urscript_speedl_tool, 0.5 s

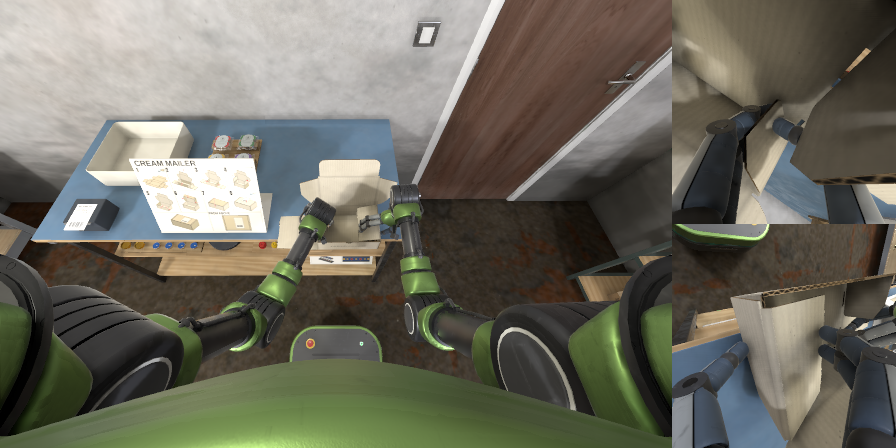R 135 840 422, -57 82 -1, -82 -57 0, 77, tips 0 -48 145, 12 46 147, -12 46 147. L -49 875 471, 26 85 45, -87 41 -27, 0, tips 0 -3 137, 12 -16 148, -12 -13 148. Base. Head 0 62. Camera 1696, 0 88 47, 100 0 0

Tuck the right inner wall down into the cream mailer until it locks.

speedl(in_tool([0.001, -0.013, 0.011, 0.20, -0.18, -0.08]), a=5) # right
rq_move(117) # right
set_thumb([0.000, 0.010, 0.000]) # right
set_index([0.000, -0.009, 0.000]) # right
set_middle([0.000, -0.010, 0.000]) # right
speedl(in_tool([-0.005, -0.005, -0.008, 0.00, 0.00, 0.00]), a=5) # left
rq_move(255) # left
set_thumb([0.000, 0.000, 0.000]) # left
set_index([0.000, 0.000, 0.000]) # left
set_middle([0.000, 0.000, 0.000]) # left
set_base([0.000, 0.000, 0.000])
set_head([0.00, 0.00])
